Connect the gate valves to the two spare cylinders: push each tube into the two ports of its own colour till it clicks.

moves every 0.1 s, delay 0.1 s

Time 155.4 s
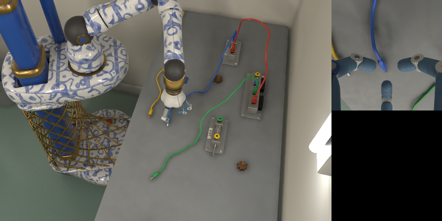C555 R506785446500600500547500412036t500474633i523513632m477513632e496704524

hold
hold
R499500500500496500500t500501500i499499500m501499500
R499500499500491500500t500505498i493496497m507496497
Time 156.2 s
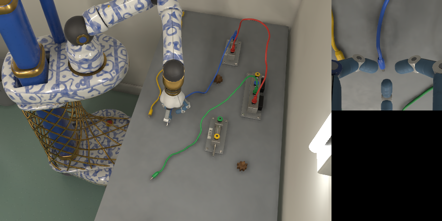C555 R505786445500600500566500425028t500478631i519511630m482511630e495702523

R495502498500469500500t500497502e499495496
R496502498500474500500e499495496
R497502499500482500500m499501500
R498502499500489500500
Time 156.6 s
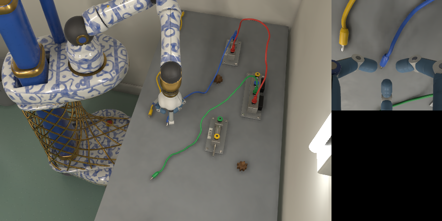C555 R503787444500600500592500460032t500476633i521512633m480512633e495700521

R499501499500494500500
hold
hold
R501503501504502500500
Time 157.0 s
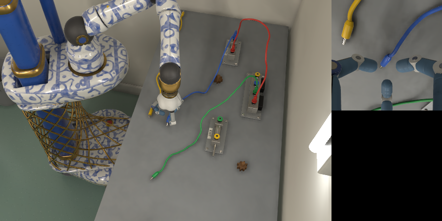C555 R503787444500600500596499471032t500476633i521512633m479512632e495699520

R501506500507504499500
R502509499511506498500
R503511500514508497500
R503513501514507497500
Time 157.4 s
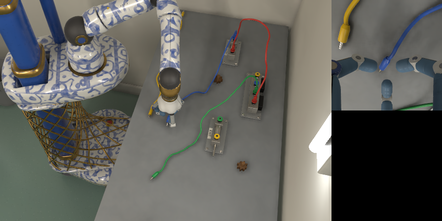C555 R503789444502600509594501466032t500476633i521512633m479512632e496699514

R502513502510505497500
R501511502505503498500
R501508502
R500505501
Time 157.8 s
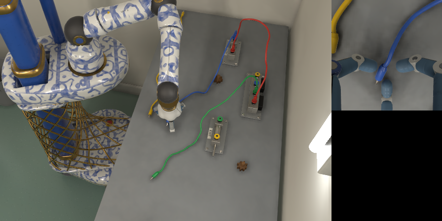C555 R504795445507597523591503459032t500476633i521512633m479512632e497701504

hold
Rm498501502
hold
R500501501502500500500m497501503
R500501500506498499500
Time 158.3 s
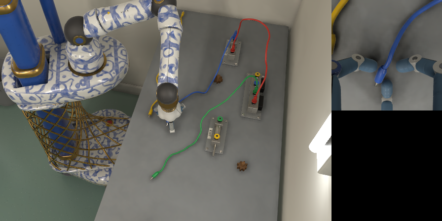C555 R504796445507597523591503459031t500476633i521512633m480512631e497701504

R499501500510497498500t500503500i498498500m499500503
R499501500508498498500t500505500i496497500m502499502
R500502501504499499500t500505500i496497500
Rt500504500i495498500m503498501
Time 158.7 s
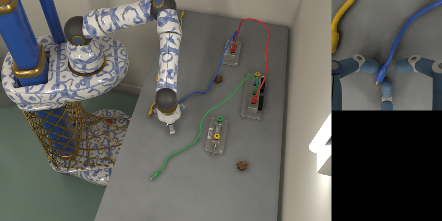C555 R504795445509595531592504461028t500478633i519511633m481512632e497701498

Rt500504500i495498500m503498501
R500503502i495498500m503498501
Rt500499500i495497500m503498501
Ri495497500m503497501
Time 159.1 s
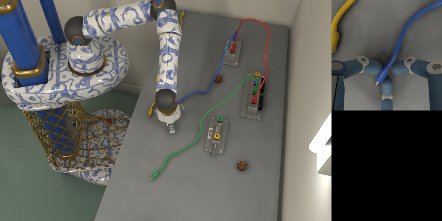C555 R504795445509594532592504462019t500483633i514508633m484510632e497701498

Ri495497500m503497501
Ri495497500m503497501
Ri495497500m503497500
Ri500500499m504497500
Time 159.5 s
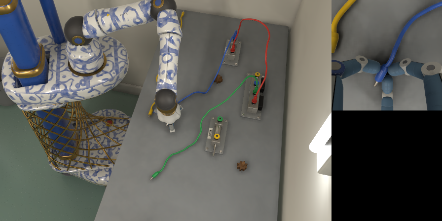C555 R504795445509594532592504462013t500480633i509505633m488508633e497701498

Rm504497500
Rm503497500
Rm503497500
Rm504496500
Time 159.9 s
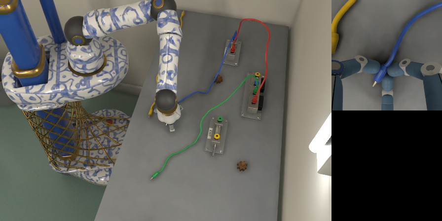C555 R504795445509594532592504462010t500480633i508505633m492506633e497701498

Rt500503499m500499500
Rt500508496i493496495m506495494
Rt500513492i486492488m512491487
Rt500516490i482490484m516489483
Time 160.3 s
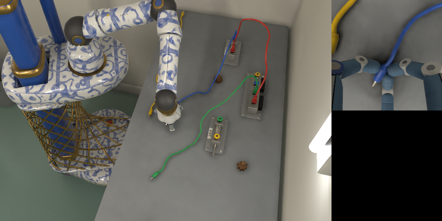C555 R504795445509594533592504462008t500481633i508505632m494505632e497701498

hold
Ri484489485
Rt500515491i484489485m516489484
hold
hold
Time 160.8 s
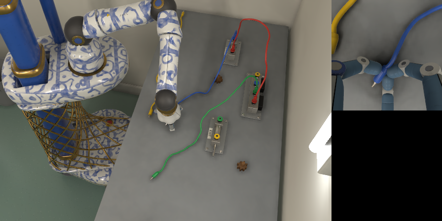C555 R504795445509594533592504462006t500483632i506505631m495505631e497701498

Rt500513492i486491487m514490486
Rt500505496i497497494m502496494
Rt500496500i510504500m489504500
Rt500493501i515507501m484507501
Rt500492502i516508503m483507503
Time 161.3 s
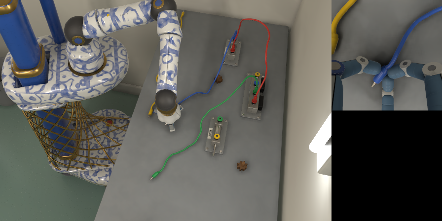C555 R504795446509594533592504462012t500481632i510507630m492507629e497701498

Rt500495501i510505502m483507503
Rt500498500i503502501m485506504
Rm487505504
Rt500501500m488505504
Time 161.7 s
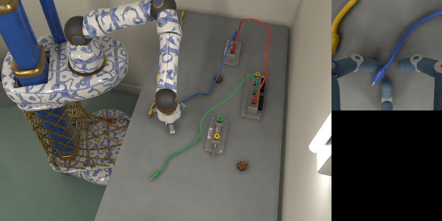C555 R504795446509594532592504462033t500475633i522513632m480512630e497701498

Rm489504504
Rm490504505
hold
Rm492503505
R500504500501504501500
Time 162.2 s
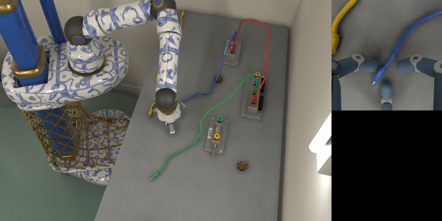C555 R504795446509594532592504462034t500476633i521513633m477513631e497700498

R499503501501511501500m493502505
R499503502501512501500t500505500i496497500m500499503
R499503502501507501500m502497502
Ri496497500m502496501
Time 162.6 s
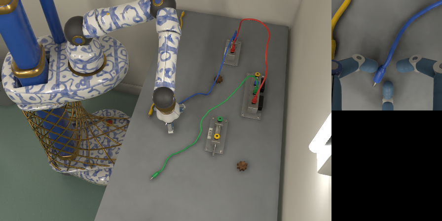C555 R504795446512595530587504451031t500478633i520512633m479514632e497700499

R499503501501501500500t500503500i496498500m502496501
Rt500503500i496498500m503497501
Rt500503500i496498500m503497501
Rt500504500i496498500m503497501
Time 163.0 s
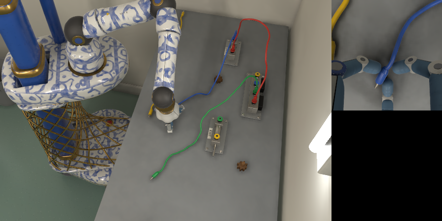C555 R504795445513595529587504450021t500482633i515509633m483512632e497700500

Rt500501500i496498500m503496500
Rt500499500i496497500m503496500
Rt500498499i495497499m503496500
Ri495497499m503496500
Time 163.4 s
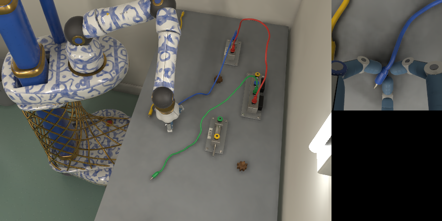C555 R504795446513595529586504450016t500482633i512507633m486509632e497700500

Ri495497499m503497500
Ri495497500m503497501
Rm503497501
Ri500500499m503497500
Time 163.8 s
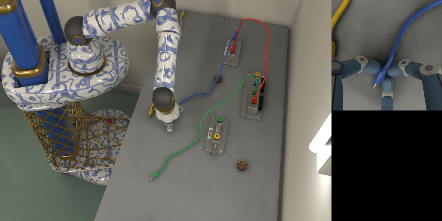C555 R504795446513595530586504450011t500480633i507504633m490507633e497700500

Rm504496500
Rm504496499
Rm504496500
Rm505496499
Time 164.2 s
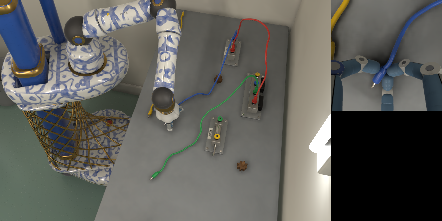C555 R504795446513595530586504450009t500480633i508505633m493506633e497700499

Rm505496499
Rm505495499
Rt500503499m502497498
Rt500509496i491496494m508493492
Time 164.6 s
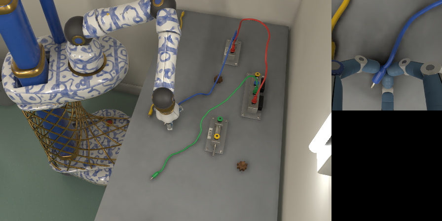C555 R504795446513595530586504450008t500480633i509504633m496505635e497700499

Rt500514492i485492488m515489485
Rt500517489i481490483m519487480
hold
Rt500516490
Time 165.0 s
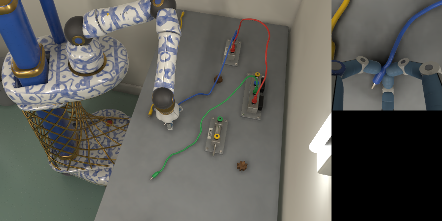C555 R504795446513595530586504450005t500482633i508503632m497504632e497700499

hold
hold
hold
hold
R500501501
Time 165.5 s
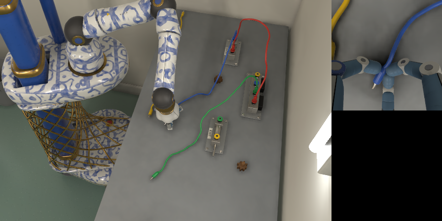C555 R504795446513594530586504450005t500482633i508503632m497504632e497700499

hold
hold
hold
R500501500
hold
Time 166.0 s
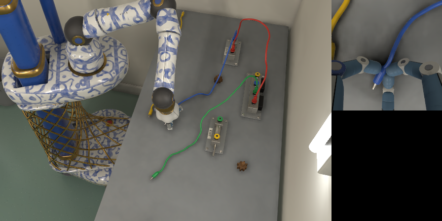C555 R504795446513595530586504450005t500482633i508503632m498505632e497700499

hold
hold
hold
hold
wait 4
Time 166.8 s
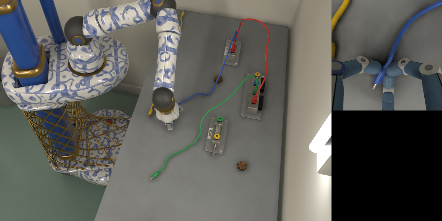C555 R504795446513595530586504450005t500482633i508503632m498505632e497700499

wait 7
Rt500515490i483492485m515488484
Rt500507495i493498493m503495493
Rt500498499i507506499m488504499
Rt500494500i513509501m482507501
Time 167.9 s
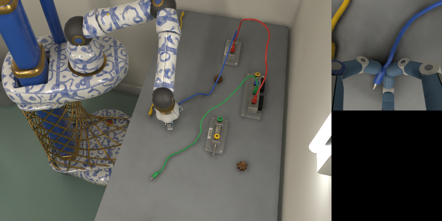C555 R504795446513595530586504450005t500482633i508503632m497505632e497700499

Rt500493501i515509503m481507502
Rt500494501i511506502m481507503
Rt500498500i504502501m483507503
Rm485506503
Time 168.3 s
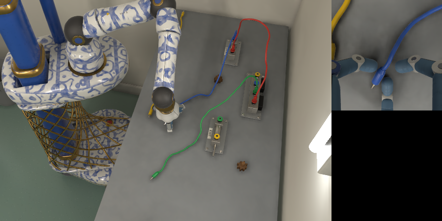C555 R504795446513595530587504450029t500475633i521512633m484510630e497700500

hold
Rt500501500m489504504
hold
Rm492503505
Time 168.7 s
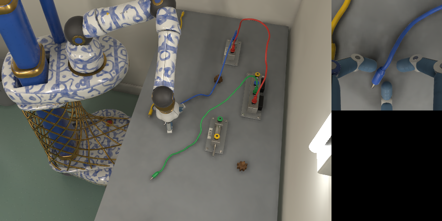C555 R504795446513595529587504450035t500475633i522512633m477513630e497700500

hold
Rm493502506
hold
R500504500501502500500m493502506e502506499
R499504501501506501500m493502506
R498503502501507501500t500505500i495497500m500500503
Rm502498502
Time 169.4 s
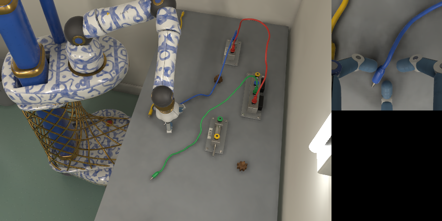C555 R504795446513595528585504447034t500476633i522512633m478513632e497700501

Ri495497500m503496501
R500503501501501500500t500503500i495497500m503497501
Rt500503500i495497500m503497501
Rt500503500i495497500m503497501
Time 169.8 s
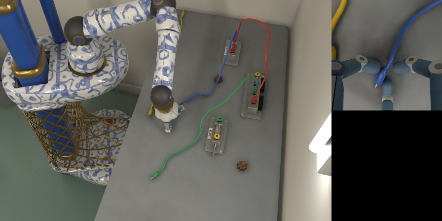C555 R504795446514595527582504444023t500481633i516509633m482512632e497700502

Rt500504499i495497499m503497500
Rt500499499i495497499m503496500
Ri495497499m504496500
Ri495497499
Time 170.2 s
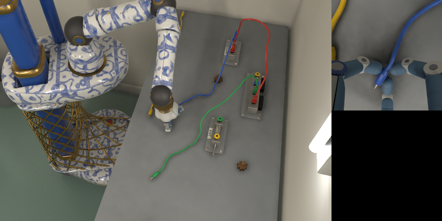C555 R504795446514595527582504443016t500483633i511506633m485510632e497700502

Ri495497500m503497500
Ri496497500m504497500
Ri495497500
Rt500501500i495497499m504497500
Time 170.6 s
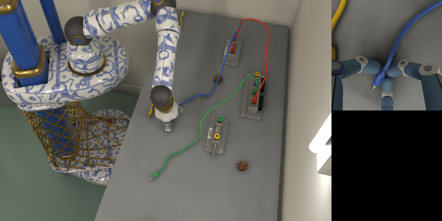C555 R504795446514595528582504443010t500481633i506504633m490507632e497700501

R500501501501500500500i500500499m504497500
Rm504497500
Rm504496500
Ri499500499m505496499
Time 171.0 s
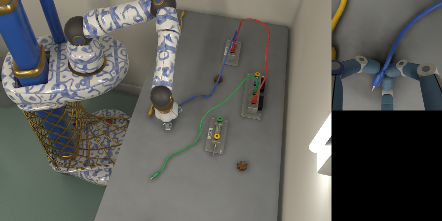C555 R504795446514595528582504443008t500480633i506503634m493506633e497700501

Rm505496499
Rm506495498
Rt500503499m502497497
Rt500508496i491496493m508494492
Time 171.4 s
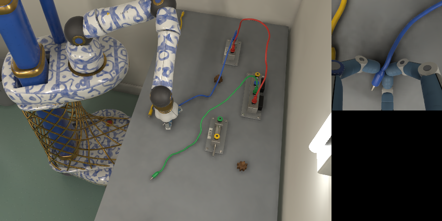C555 R504795446514595528582504443007t500480633i507503634m495505635e497700501

Rt500514492i484492486m515490485
Rt500517489i480490480m520487479
Ri480491482m519487481
Rt500515490
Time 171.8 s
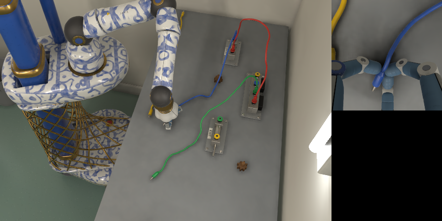C555 R504795446514595528582504443004t500482632i506501632m496505633e497700501

hold
hold
R500496500
R501490500
R503482502501501499500
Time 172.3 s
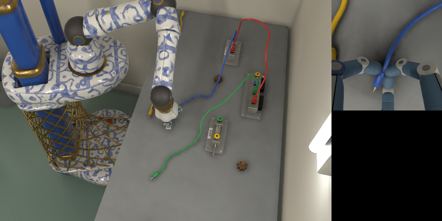C555 R504794446514595528582504443004t500483632i506501632m496505632e497700501

R507476503501503497500
R516473507503506492500
R526473511504510488500
R537477517506515483500e489480508
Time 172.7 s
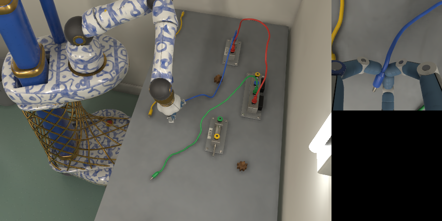C555 R509784448524592530579500438004t500483632i506501632m496505632e494693503

R545482521508518479500e490482510
R550485523508520476500e490484510
R553485524508521474500e490486513
R554486526509521474500e492490515
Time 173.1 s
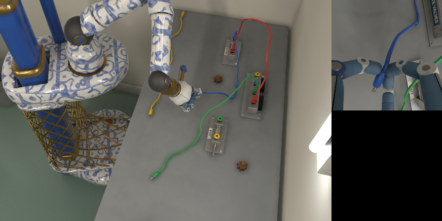C555 R529776457558577528557486419004t500483632i506501632m496505632e489685507

R553486526509521474500e495495517
R553487525509521474500e498501520
R555487526508522474500e500507524
R555487526508522474500e502513527
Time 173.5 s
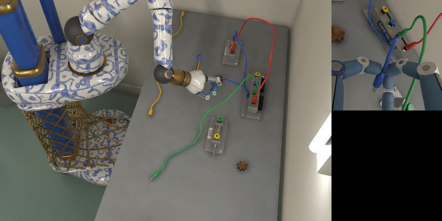C555 R553769467587547514524482405004t500483632i506501632m496505632e487683514

R555487526508522474500e504519530
R554489524508521476500e506525529
R553492522508520477500e508531527
R548498516506516481500e510533519
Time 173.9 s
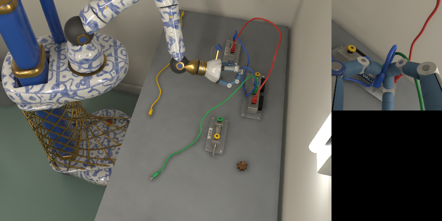C555 R577762476598514489490491401004t500483632i506501632m496505632e489690526

R542504510504512487500e511534511
R532509505503507492500
R523512501501504496500
R513511499500502498500
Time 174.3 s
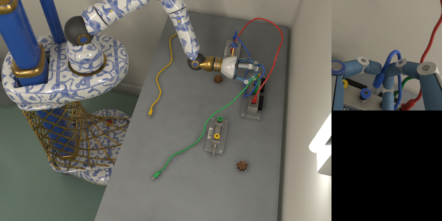C555 R593763479597498475475500403003t500483632i506501632m496505632e493702531

R506508498
R502505499
hold
hold
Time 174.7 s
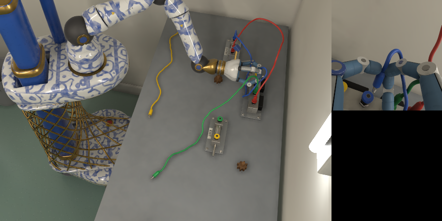C555 R595766479596497474474500403003t500483632i506501632m496505632e495707530

hold
R500503499504499498500
R500506498507499496500
R500507497509499494500
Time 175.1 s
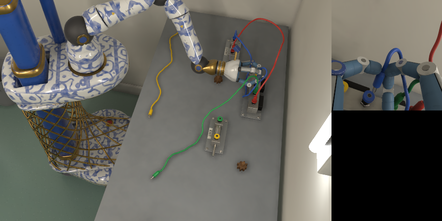C555 R595767479597496474475504403003t500483632i506501632m496505632e495708529

R500507497509499495500
R500507499505499497500
R500506499
R500506500
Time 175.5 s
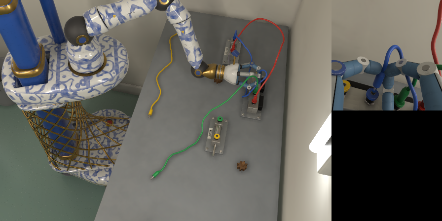C555 R595770478596492475476515404003t500483632i506501632m496505632e497711526

R500507500
hold
hold
hold
R500505500t500522484i474487471m525483470
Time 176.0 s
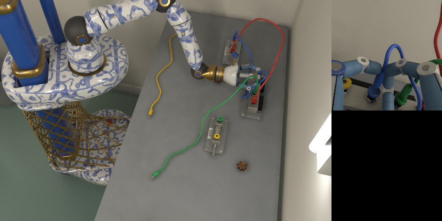C555 R595772478596492475476515404003t500483632i506501632m496505632e498713526

R500507500t500526478i470485461m529481460
R499509500i469485461
R499511499t500527478m528481460
R500512499
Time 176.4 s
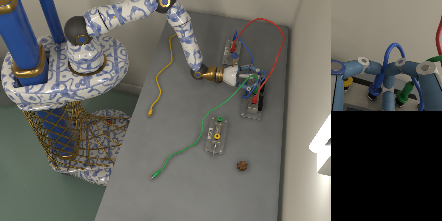C555 R595773478596492475476515404003t500483632i506500631m498504632e498714525

R500514499t500527477i468486461e502512501
R500516499500500501500m527480460e502514502
R501517499
hold
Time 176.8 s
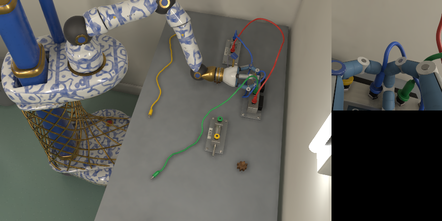C555 R595774478596491475477515404003t500483633i508499631m500504632e498715526

Rt500528475i466486460m527480458
hold
hold
R501518498
R501520498
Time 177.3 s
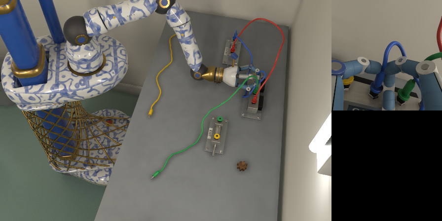C555 R595774478596492475477516404004t500483633i508499632m501504632e498715526

hold
hold
R501517499t500528475
hold
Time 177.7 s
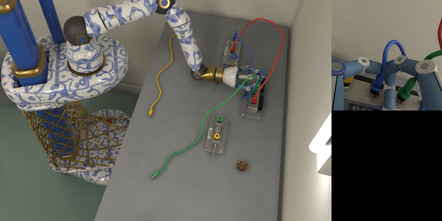C555 R595775478596493475476516404005t500483633i509497631m504504632e498715526

hold
hold
hold
R500509499
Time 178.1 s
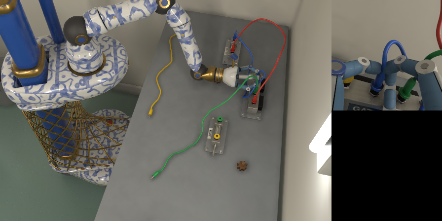C555 R595775478596493474476516404005t500483633i509497631m504504632e498715526

R499502500i465488462m520482461
R498499499t500526477i466490465m519482463
R498498499t500526477
R498498499t500526477
